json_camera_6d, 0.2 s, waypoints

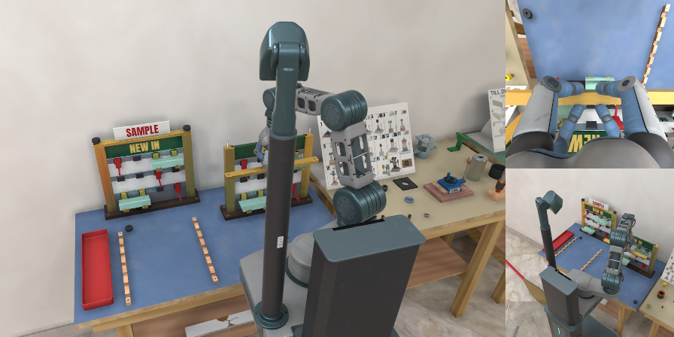R 73 -12 1500, -2 84 55, -90 -25 35, 36, tips 0 -27 156, 27 0 156, 0 28 156, -28 0 156. Base. Camera 1096, 2 -83 -55
{"arm": {"position": [0.073, -0.012, 1.500], "rotation": [-0.429, 0.488, -0.760, -0.903, -0.252, 0.348], "gripper": 0.036, "thumb": [0.000, -0.027, 0.156], "index": [0.027, 0.000, 0.156], "middle": [0.000, 0.028, 0.156], "ring": [-0.028, 0.000, 0.156]}, "base": [0.000, 0.000, 0.000]}

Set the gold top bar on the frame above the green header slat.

{"arm": {"position": [0.073, -0.061, 1.503], "rotation": [-0.438, 0.490, -0.754, -0.899, -0.257, 0.355], "gripper": 0.022, "thumb": [0.000, -0.012, 0.148], "index": [0.003, 0.000, 0.143], "middle": [0.000, 0.002, 0.142], "ring": [-0.002, 0.000, 0.142]}, "base": [0.000, 0.000, 0.001]}
